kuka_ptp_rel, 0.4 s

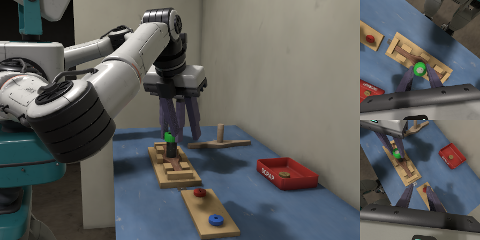R joints 84 76 -56 127 -78 88 11, 401 -251 166, 32 30 -90, 67 -74 0, 45. L joints 107 4 -96 82 -72 87 111, 434 -48 96, 0 0 -100, -57 82 0, 41. Torso joints 297. Base. Camera 128 -975 375, 33 92 -23, 94 -33 2

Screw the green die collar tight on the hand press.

L: PTP_REL {A1 -1.83, A2 0.14, A3 2.27, A4 -0.03, A5 -2.10, A6 1.81, A7 -26.98}
L: GRIP(31.1)
